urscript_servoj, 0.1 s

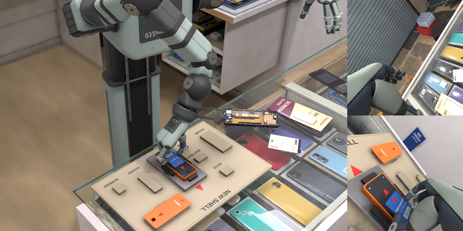R joints 123 -8 37 102 69 -20 78, 465 -152 35, 0 1 -100, 22 -98 -1, 18, tips 14 18 91, 14 59 92, 5 38 54, -8 35 48. L joints 162 51 54 110 76 -17 -36, 463 281 317, 0 0 -100, -100 0 0, 81, tips 13 10 103, 18 -89 104, 3 -89 105, -11 -90 102. Torso joints 758. Base. Camera 1192 -572 818, -69 40 -61, 50 87 0
servoj([2.1529, -0.1326, 0.6526, 1.7722, 1.1982, -0.3479, 1.3674]) # right
rq_move(197) # right
set_thumb([0.014, 0.018, 0.091]) # right
set_index([0.014, 0.059, 0.092]) # right
set_middle([0.005, 0.038, 0.054]) # right
set_ring([-0.008, 0.035, 0.048]) # right
servoj([2.8190, 0.8930, 0.9437, 1.9128, 1.3183, -0.2957, -0.6305]) # left
rq_move(0) # left
set_thumb([0.013, 0.010, 0.103]) # left
set_index([0.018, -0.089, 0.104]) # left
set_middle([0.003, -0.089, 0.105]) # left
set_ring([-0.011, -0.090, 0.102]) # left
set_torso([0.758])
set_base([0.000, 0.000, 0.0000])

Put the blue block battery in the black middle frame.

servoj([2.1544, -0.1295, 0.6582, 1.8178, 1.1923, -0.2825, 1.4444]) # right
rq_move(245) # right
set_thumb([0.014, 0.021, 0.090]) # right
set_index([0.015, 0.054, 0.090]) # right
servoj([2.8175, 0.8903, 0.9447, 1.9136, 1.3174, -0.2955, -0.6268]) # left
set_base([0.000, 0.000, 0.0001])
